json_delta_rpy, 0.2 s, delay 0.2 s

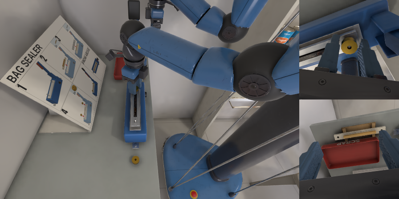R 339 -409 200, 1 0 -100, 0 100 0, 94. L 431 -161 103, 0 -5 -100, -50 -86 5, 32. Base. Camera 423 259 518, -8 -65 -76, -100 7 5

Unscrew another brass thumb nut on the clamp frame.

{"left": {"grip": 0.00}}
